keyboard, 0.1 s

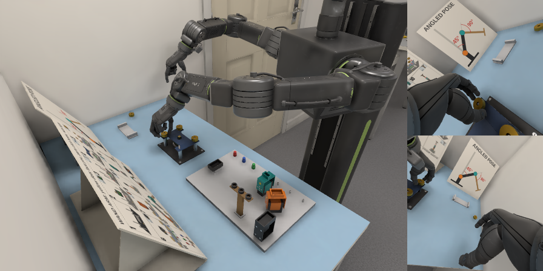R -133 406 1001, 0 100 0, -96 0 -29, 42, tips 13 2 105, 12 76 106, 5 37 62, -8 34 56, -18 33 50. L -164 504 744, 0 100 1, 95 0 32, 27, tips 13 -20 105, 19 -60 106, 5 -59 105, -8 -34 54, -18 -33 47. Base. Camera 557, -2 57 82, 100 4 0

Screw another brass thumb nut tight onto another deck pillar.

L> d1 s1 little 0 0 1
